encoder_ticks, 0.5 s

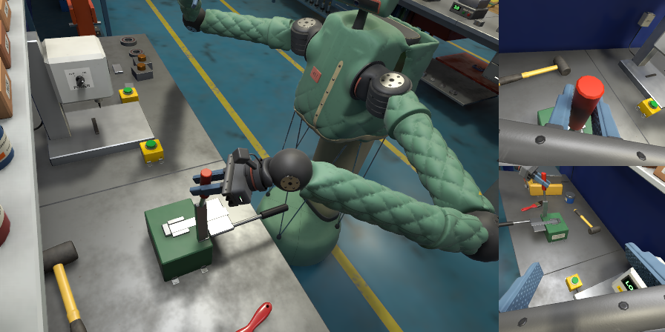R joints 77 52 -31 121 -87 76 -15, 669 -190 529, 53 70 -47, 83 -34 44, 110. L joints 73 72 -59 111 -94 40 8, 834 384 319, 75 -51 -42, -54 -84 6, 24. Torso joints 646. Camera 1016 828 851, -41 -59 -69, -87 48 11
2919,2642,1700,3423,1054,2909,1877,110,2882,2870,1374,3310,977,2504,2143,24,646

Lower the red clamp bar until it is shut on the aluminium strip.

2923,2639,1699,3421,1055,2911,1878,110,2954,2779,1316,3368,744,2701,2195,0,643
